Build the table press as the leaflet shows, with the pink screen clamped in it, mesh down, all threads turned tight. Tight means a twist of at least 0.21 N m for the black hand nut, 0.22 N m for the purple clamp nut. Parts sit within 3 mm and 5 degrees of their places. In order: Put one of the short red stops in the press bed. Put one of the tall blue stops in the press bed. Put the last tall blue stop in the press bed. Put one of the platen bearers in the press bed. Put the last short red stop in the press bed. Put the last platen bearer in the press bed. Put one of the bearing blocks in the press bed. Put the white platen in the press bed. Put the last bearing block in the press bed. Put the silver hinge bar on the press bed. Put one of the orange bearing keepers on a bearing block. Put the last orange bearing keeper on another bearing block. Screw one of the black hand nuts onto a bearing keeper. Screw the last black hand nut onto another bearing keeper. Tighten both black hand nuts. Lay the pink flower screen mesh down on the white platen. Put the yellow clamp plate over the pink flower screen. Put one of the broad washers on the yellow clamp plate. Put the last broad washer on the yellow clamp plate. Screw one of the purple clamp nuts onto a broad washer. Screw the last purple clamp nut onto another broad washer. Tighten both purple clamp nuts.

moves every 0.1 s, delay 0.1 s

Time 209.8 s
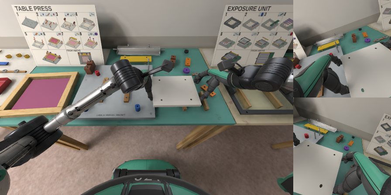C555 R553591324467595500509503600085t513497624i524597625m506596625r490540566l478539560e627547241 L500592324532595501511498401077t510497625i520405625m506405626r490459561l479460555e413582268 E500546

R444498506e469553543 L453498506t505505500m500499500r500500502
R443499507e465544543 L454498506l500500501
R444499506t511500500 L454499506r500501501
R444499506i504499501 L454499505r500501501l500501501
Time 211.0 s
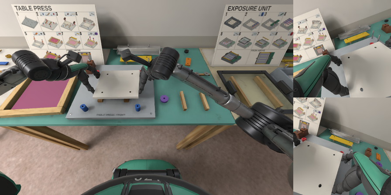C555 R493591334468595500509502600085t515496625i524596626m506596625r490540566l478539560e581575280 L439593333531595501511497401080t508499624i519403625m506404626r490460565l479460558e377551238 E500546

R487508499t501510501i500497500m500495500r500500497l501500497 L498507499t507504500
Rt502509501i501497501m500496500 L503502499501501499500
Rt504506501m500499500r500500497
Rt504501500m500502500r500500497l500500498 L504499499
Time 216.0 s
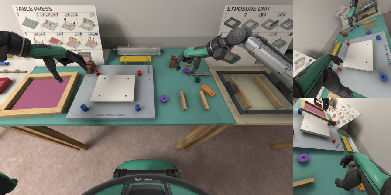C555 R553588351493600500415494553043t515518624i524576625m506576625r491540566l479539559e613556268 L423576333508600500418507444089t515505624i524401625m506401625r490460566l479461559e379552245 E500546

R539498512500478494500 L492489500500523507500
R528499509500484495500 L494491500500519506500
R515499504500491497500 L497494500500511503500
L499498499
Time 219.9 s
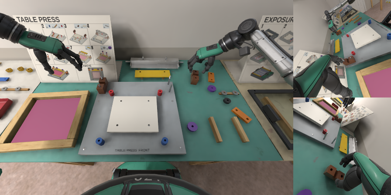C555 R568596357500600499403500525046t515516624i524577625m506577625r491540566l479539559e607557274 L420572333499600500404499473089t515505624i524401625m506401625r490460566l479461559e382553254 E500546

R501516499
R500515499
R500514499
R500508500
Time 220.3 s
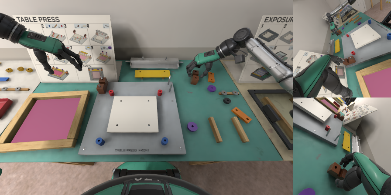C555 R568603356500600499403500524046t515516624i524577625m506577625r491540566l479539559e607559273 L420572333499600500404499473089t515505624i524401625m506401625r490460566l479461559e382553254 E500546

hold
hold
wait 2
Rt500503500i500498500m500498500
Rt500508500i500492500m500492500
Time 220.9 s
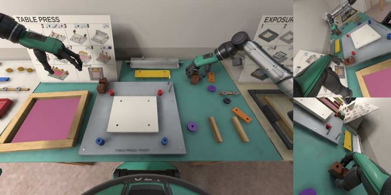C555 R568604356500600499403500524045t515517624i524577625m506577625r491540566l479539559e607560273 L420572333499600500404499473089t515505624i524401625m506401625r490460566l479461559e382553254 E500546

Rt500512500i500489500m500488500
Rt500504500i500499500m500499500
Rt501514497i499494499m500494498r499500498l500501498
Rt502524492i499489497m500490496r500500497l500500497
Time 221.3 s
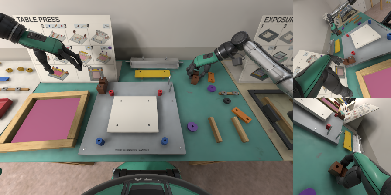C555 R568604356500600499403500524029t515526624i524570625m506570625r490540566l479539559e607559273 L420572333499600500404499473089t515505624i524401625m506401625r490460566l479461559e382553254 E500546

Rt504532487i498483495m499484494r500500497l501500497
Rt503529488r500500497l501500497
Rt503529489i498484496m499485495r500500497
Rt503528489r500500497l500500498
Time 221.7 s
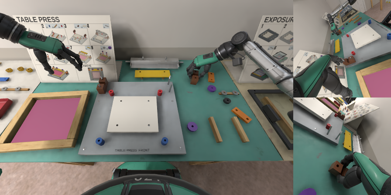C555 R568604356500600499403500524024t515529623i523569625m506568624r490540561l479539555e607560273 L420572333499600500404499473089t515505624i524401625m506401625r490460566l479461559e382553254 E500546

Rt503526490i499485496m500486495r500500497l500500498
Rt502524491i499487496m500488495l500501498
Rt502520493i499489497m500490496r500501497l500501498
Rt501518495i499491498m500491497l500501498
Rt501516495m499492497
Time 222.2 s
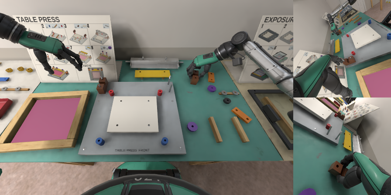C555 R568604356500600499403500524024t515528624i524568625m506568625r490541558l479540553e607560273 L420572333499600500404499473089t515505624i524401625m506401625r490460566l479461559e382553254 E500546

Rt501515496i499492498m499492498r499501499l500501499
R499497499t501515496i499493498m499493498
R495484497500499500500i499492498r499501499l500501499
R489469494500498500500t501517495m500492497r500502499
R472463486501495500500
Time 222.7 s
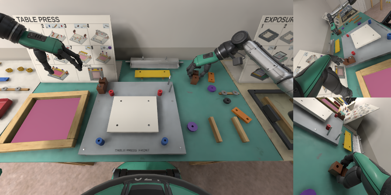C555 R567600356500600499403500523025t515528624i523568625m506568625r490542556l478542551e607558273 L420572333499600499404499473089t515505624i524401625m506401625r490460566l479461559e382553254 E500546

R456465477500491500500e502493502
R447468472500489500500e498495505
R446469472500490500500e494497508
R447472473499490501500e490498511
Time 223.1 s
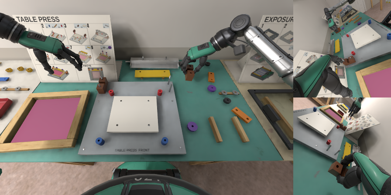C555 R549586346501600500401501511025t515528624i523568625m506568625r490543556l478542551e607556275 L420572333499600499404499473089t515505624i524401625m506401625r490460566l479461559e382553254 E500546

R453476475499491501500
R466491482499493501500
R480505489500496500500
R492509495
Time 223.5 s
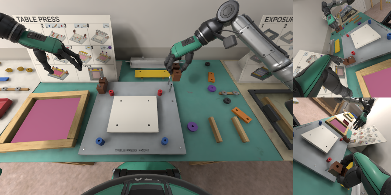C555 R532580338500600500400500500025t515528624i523568625m506568625r490543556l478542551e603557278 L420572333499600500404499473089t515505624i524401625m506401625r490460566l479461559e382553254 E500546

hold
hold
R500499500
hold
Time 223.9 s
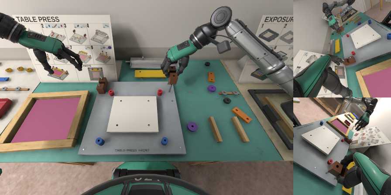C555 R530582337500600500400500499025t515528624i523568625m506568625r490543556l478542551e603557278 L420572333499600500404499473089t515505624i524401625m506401625r490460566l479461559e382553254 E500546

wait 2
R500502501500499501500
R500506501
R500507501
R500506501
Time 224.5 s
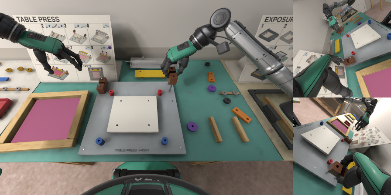C555 R530583337499600500400499498025t515528624i523568625m506568625r490543556l478542551e603558278 L420572333499600500404499473089t515505624i524401625m506401625r490460566l479461559e382553254 E500546

R500505500
R500505499
R500504499
R500504500
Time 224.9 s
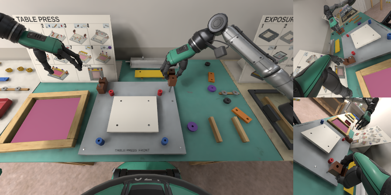C555 R530586338499600500400499498025t515528624i523568625m506568625r490543556l478542551e603559277 L420572333499600500404499473089t515505624i524401625m506401625r490460566l479461559e382553254 E500546

hold
hold
hold
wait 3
R500508499
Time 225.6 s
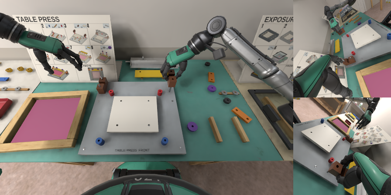C555 R530587338500600500400499498025t515528624i523568625m506568625r490543556l478542551e603559277 L420572333499600500404499473089t515505624i524401625m506401625r490460566l479461559e382553254 E500546

R500516499
R500521500
R500520500
R500518499
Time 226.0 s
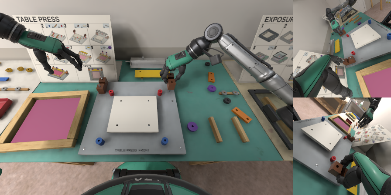C555 R530594338500600500400500498025t515528624i523568625m506568625r490543556l478542551e602562276 L420572333499600500404499473089t515505624i524401625m506401625r490460566l479461559e382553254 E500546

R500514500
R500508500
hold
Rt502518495i499491498
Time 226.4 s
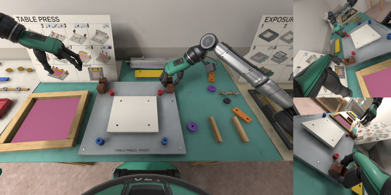C555 R530599338499600500400499498025t515528624i523568625m506568625r490543556l478542551e602563275 L420572333499600500404499473089t515505624i524401625m506401625r490460566l479461559e382553254 E500546

hold
R500501500t502514496i499493498m500493497 Lt500499500i500501500
Rt500505499i500498499m500498499 Lm500501500
Rt500499500i500501500m500501500
Rt500499500i500501500m500501500
Rt500498500i500502500m500502500
Rt500498500i500503500m500502500
Rt500493500i500506500m500506500r500499501l500499501
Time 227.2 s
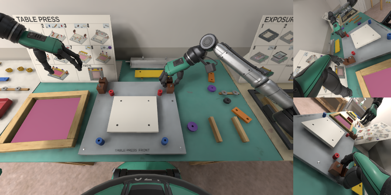C555 R530599338500600500400500498029t515525624i523570625m506570625r490543556l478542551e602563275 L420572333499600500404499473087t515504624i524402625m506402625r490460566l479461559e382553254 E500546

R500499499t500488500i500511500m500511500r500499502
Rt500484500i500515500m500515500r500498506l500499504
Rt500482500i500517500m500517500r500499504l501497505
Rt500481500i500518500m500518500r500497504l501499506
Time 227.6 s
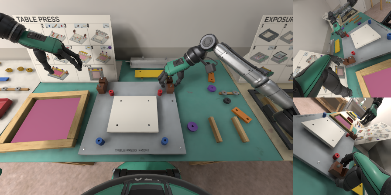C555 R530599337500600500400500498056t515512624i524584625m506583625r490541559l478540553e602563275 L420572333499600500404499473087t515504624i524402625m506402625r490460566l479461559e382553254 E500546

Rt500486500i500512500r500499506
Rm500507500r500499506l500501503
Rr500501506l500500502
Rr500501505
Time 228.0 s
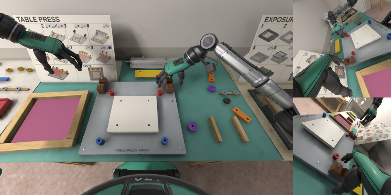C555 R530599338499600500400499498088t515496624i524598625m506598625r490540564l478540558e602563275 L420572333499600500404499473087t515504624i524402625m506402625r490460566l479461559e382553254 E500546

hold
Rr499501504
hold
R500500500 L500497500
R500487501499501499500 L500484500
R501473503499503499500r500500502 L500470500
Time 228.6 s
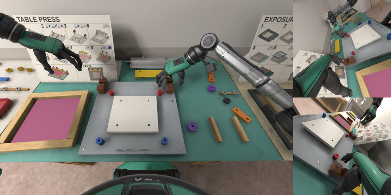C555 R531598338500600500400500499088t515495624i524598625m506598625r490541568l478539559e603563275 L420571333499600499404499473087t515504624i524402625m506402625r490460566l479461559e382553255 E500546

R504468512500511500500r500500499 L501460500
R507473521500521500500e504487503 L504456497500498500500
R510485527500527500500r500500498e504490501 L514458489500491500500
R510496529500529500500r500500498e503495500 L526465479500484500500
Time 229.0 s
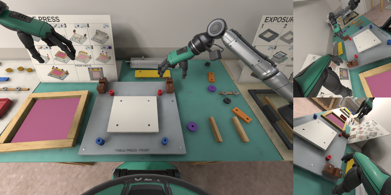C555 R532587344500600500402500519088t515495624i524598625m506598625r490541568l478539559e604558277 L421554332500600500404500471087t515504624i524402625m506402625r490460566l479461559e383549259 E500546

R510503530500530500500e501498500 L538479470500477500500
R511504530500530500500 L546492467500473499500
R511503530501530500500 L549499477500471499500
R510504530501530500500 L549501493500471499500
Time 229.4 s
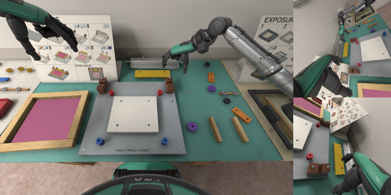C555 R537588357500600499419501559088t515495624i524598625m506598625r490541567l478539559e603557278 L438547321499600500420499440087t515504624i524402625m506402625r490460566l479461559e379545252 E500546

R510505532501530500500 L547500518500472498500
R510505533500530500500 L544500538500473498500
R510505532500530499500 L539500551500476499500
R510504530501529499500 L533499557501480500500
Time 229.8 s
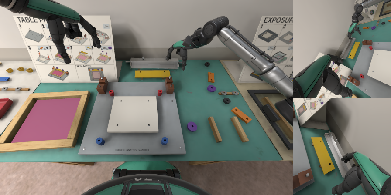C555 R541589370499600499451501587088t515495624i524598625m506598625r490541567l478539559e599557282 L457547330500600499449499414087t515504624i524402625m506402625r490460566l479461559e391548271 E500546

R510503530501530499500 L528499559501483500500
R510504529501529499500 L525500560501484500500
R507509523501523499500 L524500562501485500500
R505513516501516499500 L524501562501485500500
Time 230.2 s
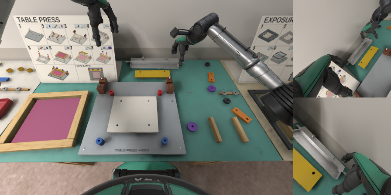C555 R545591382500600499491501600088t515495624i524598625m506598625r490541567l478539559e591557287 L468547355500600499472499404087t515504624i524402625m506402625r490460566l479461559e409544288 E500546

R503510509500509500500 L524502561501486500500
L523505558501486500500
L518516548501488500500
L513529535501491500500
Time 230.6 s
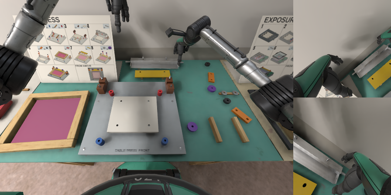C555 R546594385499600499502501600088t515495624i524598625m506598625r490541567l478539559e588557288 L478548379500600498492498400087t515504624i524402625m506402625r490460566l479461559e429538297 E500546

L506539520e510511501
L501543508e496518497
L498543502
L498542500
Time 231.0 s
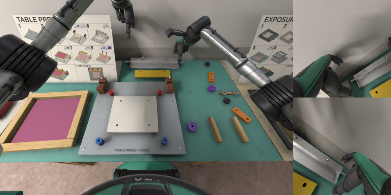C555 R546594385500600499502501600088t515495624i524598625m506598625r490541567l478539559e588557288 L481564386500600499498499400087t515504624i524402625m506402625r490460566l479461559e431543297 E500546

L500541499
L500541499
L500541500
L499540500
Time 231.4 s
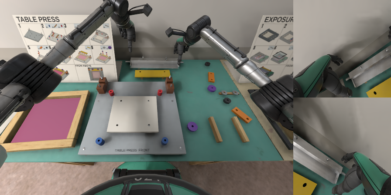C555 R546594385500600499502501600088t515495624i524598625m506598625r490541567l478539559e588557288 L481581386500600499497499400087t515504624i524402625m506402625r490460566l479461559e430552295 E500546

L499536500
L500528500
L501516499
hold
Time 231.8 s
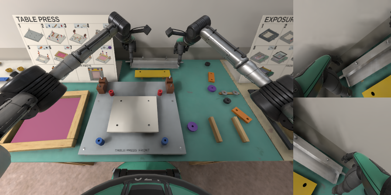C555 R546594385500600499502501600088t515495624i524598625m506598625r490541567l478539559e588557288 L481595386500600499497499400087t515504624i524402625m506402625r490460566l479461559e431557293 E500546

hold
L499499500
hold
hold
hold
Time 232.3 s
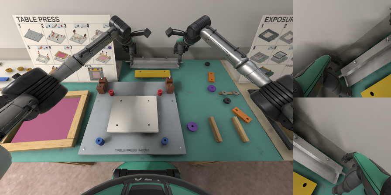C555 R546594385500600499502501600088t515495624i524598625m506598625r490541567l478539559e588557288 L480595386500600499497499400087t515504624i524402625m506402625r490460566l479461559e430557293 E500546

R500507498 L500510499
R499514496500501499500e503503497 L500520499
R499518496e502504497 L500525499e500507497
R500515498 L500521499e500505497
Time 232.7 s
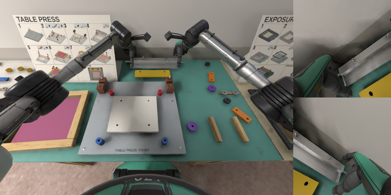C555 R546599384501600499503501600088t515495624i524598625m506598625r490541567l478539559e589559287 L480602386500600499498499400087t515504624i524402625m506402625r490460566l479461559e430559292 E500546

R500515499 L500513499e500503498
R500514499 L500505499
R500509499
hold
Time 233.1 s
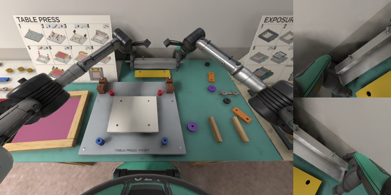C555 R546605384501600499503501600088t515495624i524598625m506598625r490541567l478539559e589561286 L480605386500600499497499400087t515504624i524402625m506402625r490460566l479461559e430560292 E500546

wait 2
R500500500
Rt500506500i500494500m500494500 Lt500494500i500506500m500505500
Rt500512500i500489500m500488500 Lt500489500i500512500m500511500
R500499500t500512500i500488500m500488500 Lt500488500i500512500m500512500
Rt500512500i500501500m500501500 Lt500489500i500505500m500512500
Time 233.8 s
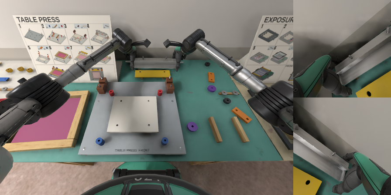C555 R546605384501600499503501600073t515503624i524592625m506591625r490541567l478539559e588561286 L480605386500600499497499400073t515497624i524409625m506409625r490460566l479461559e430560292 E500546

Rt500512500 Lt500489500i500497500m500497500
Rt500511500 Lt500489500
Rt500510500 Lt500490500
Rt500509500i500501500 Lt500491500
